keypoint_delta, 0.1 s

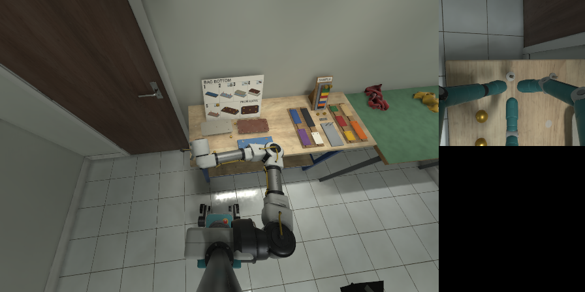R -165 880 390, -26 91 33, 40 -21 89, 15, tips 0 -14 199, 12 7 200, -12 7 200. Base. Camera 1781, 0 90 44, 100 0 0

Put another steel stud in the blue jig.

R474512529524512465526517475i500500500m500500500 B500500500
